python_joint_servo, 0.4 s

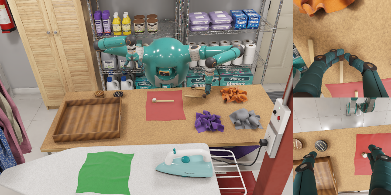R joints 155 91 -84 120 128 -104 -24, 370 -237 193, 0 0 -100, 0 100 0, 126, tips 0 -75 146, 12 74 147, -12 74 147. L joints 121 91 -75 116 -73 93 41, 457 281 56, -1 0 -100, 98 -21 -1, 5, tips 0 13 145, 12 -3 146, -12 -15 147. Torso joints 334. Base. Camera 1967 -32 1102, -81 -6 -58, -4 100 -5
right.servo_j([2.701, 1.588, -1.471, 2.103, 2.232, -1.816, -0.417])
right.gripper.move(0.126)
right.move_thumb(0.000, -0.075, 0.146)
right.move_index(0.012, 0.074, 0.147)
right.move_middle(-0.012, 0.074, 0.147)
left.servo_j([2.113, 1.589, -1.308, 2.026, -1.270, 1.624, 0.717])
left.gripper.move(0.005)
left.move_thumb(0.000, 0.013, 0.145)
left.move_index(0.012, -0.003, 0.146)
left.move_middle(-0.012, -0.015, 0.147)
torso.move(0.334)
base.move(0.000, 0.000, 0.000)

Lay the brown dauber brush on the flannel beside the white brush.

right.servo_j([2.702, 1.588, -1.470, 2.102, 2.233, -1.818, -0.417])
left.servo_j([2.155, 1.586, -1.355, 2.030, -1.263, 1.611, 0.724])
left.gripper.move(0.018)
left.move_thumb(0.000, 0.022, 0.146)
left.move_index(0.012, -0.021, 0.147)
left.move_middle(-0.012, -0.021, 0.147)
